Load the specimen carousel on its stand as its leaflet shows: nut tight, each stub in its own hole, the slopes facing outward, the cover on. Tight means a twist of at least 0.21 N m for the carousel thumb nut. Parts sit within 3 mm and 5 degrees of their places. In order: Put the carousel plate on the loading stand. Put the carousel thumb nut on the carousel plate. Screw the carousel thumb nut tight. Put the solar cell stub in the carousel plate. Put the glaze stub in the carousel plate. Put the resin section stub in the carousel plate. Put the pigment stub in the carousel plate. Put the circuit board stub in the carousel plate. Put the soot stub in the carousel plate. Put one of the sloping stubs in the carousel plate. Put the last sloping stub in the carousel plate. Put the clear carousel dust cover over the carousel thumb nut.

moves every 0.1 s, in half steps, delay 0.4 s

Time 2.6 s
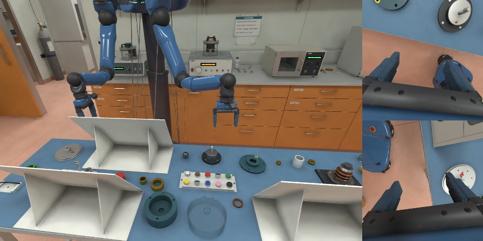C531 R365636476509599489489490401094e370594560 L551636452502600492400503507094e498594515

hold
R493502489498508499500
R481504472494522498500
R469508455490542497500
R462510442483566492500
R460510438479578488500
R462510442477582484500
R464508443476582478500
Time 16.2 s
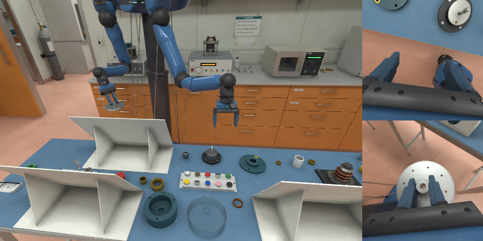C531 R385634526544574450426499433027e385600630 L551636452502600492400503507094e498594515

B510540536
B511546542
B512550547
B513554550
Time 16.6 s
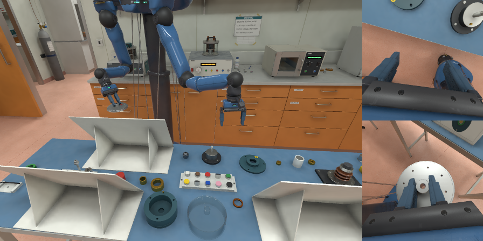C531 R396634517548574453430500429027e391600619 L566635453503600492400503501094e512594512

B513558553
B513561556
B514562557
B514562556
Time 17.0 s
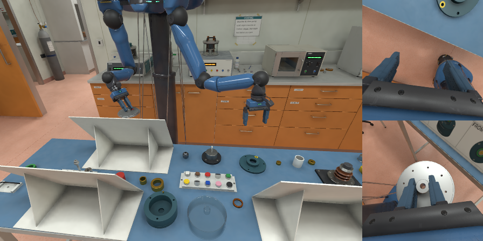C531 R423634498553574460440500420027e404600597 L600636458504600493401503487094e539594508

B514561555
B513559554
B513556552
B512552549
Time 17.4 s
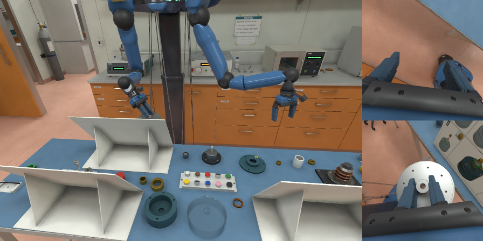C531 R460635479559575470455500411027e425600573 L642636470505600494405503470094e573594510

B512547544
B511542539
B509537534
B507530528
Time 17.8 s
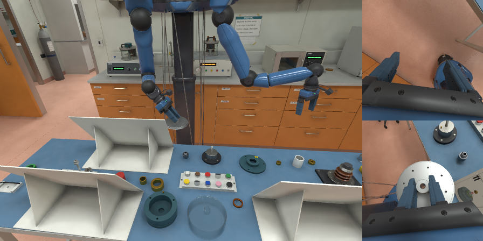C531 R499635467563575480470500405027e448600555 L679636488506600494411503455094e604594516

B506522520
B504514513
B502507507
hold
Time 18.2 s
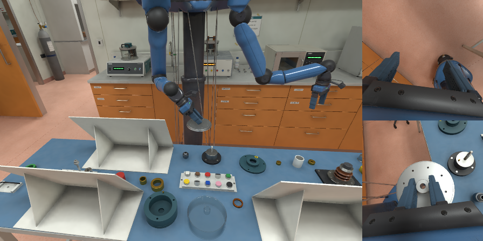C531 R527635463565575487481500402027e464600545 L703636505506600495416503445094e624594523

hold
hold
hold
hold
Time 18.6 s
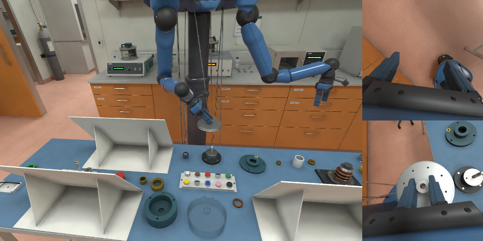C531 R535634462566575490485499401027e468600543 L710636511506600495418502442094e628594525

hold
hold
hold
R497498482
